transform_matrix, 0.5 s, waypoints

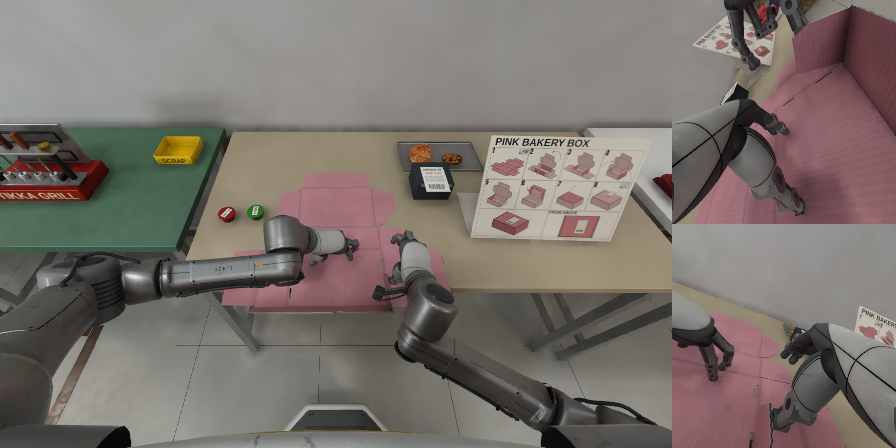R 506 -146 98, 40 16 -90, 90 -26 36, 82, tips 11 2 134, 26 100 135, 7 100 135, -11 43 72. L 552 8 30, 21 1 -98, -31 95 -5, 97, tips 9 7 133, 27 -99 138, 7 -113 135, -11 -44 72. Base. Head 0 52. Camera 131 0 730, 61 0 -79, 0 -100 0
right matrix: 0.177 0.897 0.405 0.506 0.952 -0.261 0.162 -0.146 0.251 0.356 -0.900 0.098; gripper: 0.082; thumb: 0.011 0.002 0.134; index: 0.026 0.100 0.135; middle: 0.007 0.100 0.135; ring: -0.011 0.043 0.072
left matrix: -0.928 -0.308 0.208 0.552 -0.313 0.950 0.012 0.008 -0.201 -0.054 -0.978 0.030; gripper: 0.097; thumb: 0.009 0.007 0.133; index: 0.027 -0.099 0.138; middle: 0.007 -0.113 0.135; ring: -0.011 -0.044 0.072
base: 0.000 0.000 0.000
head: 0.000 0.906

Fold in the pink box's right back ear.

right matrix: 0.313 0.898 0.308 0.541 0.825 -0.418 0.381 -0.188 0.471 0.135 -0.872 0.121; gripper: 0.088; thumb: 0.011 -0.001 0.134; index: 0.026 0.104 0.135; middle: 0.007 0.104 0.135; ring: -0.011 0.043 0.071
left matrix: -0.764 -0.629 0.147 0.544 -0.633 0.774 0.022 0.006 -0.127 -0.077 -0.989 0.033; gripper: 0.103; thumb: 0.008 0.010 0.133; index: 0.025 -0.112 0.135; ring: -0.010 -0.043 0.072
